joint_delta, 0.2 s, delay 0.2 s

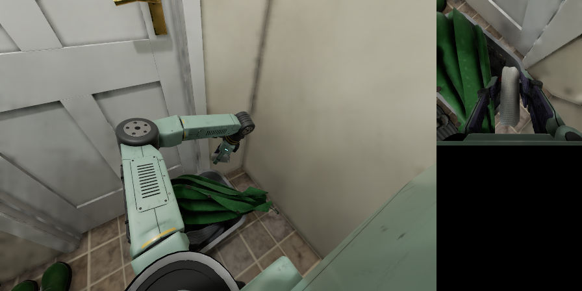R joints -3 98 102 99 100 95 -139, 670 -293 455, 30 29 -91, 70 -71 0, 41. Torso joints 295. Head -30 44. Camera 227 -41 1028, 62 -36 -69, -50 -87 0

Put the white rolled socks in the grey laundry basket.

R476429537448515435545490
